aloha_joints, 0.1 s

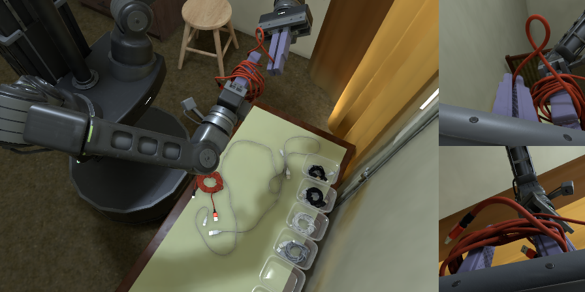R joints 8 37 22 97 75 69 -28, 517 120 508, -7 99 14, 18 -12 98, 48. L joints 57 29 66 92 39 57 56, 583 89 561, 29 -95 -13, -86 -19 -48, 3. Torso joints 370. Camera 719 -361 1045, -25 41 -87, 86 52 0
[1.003, 0.512, 1.147, 1.603, 0.687, 0.992, 0.977, 0.03, 0.136, 0.644, 0.383, 1.701, 1.307, 1.199, -0.492, 0.44, 0.370]

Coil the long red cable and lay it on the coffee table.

[1.098, 0.489, 1.157, 1.601, 0.736, 1.083, 1.011, 0.01, 0.136, 0.643, 0.383, 1.701, 1.307, 1.199, -0.492, 0.44, 0.370]
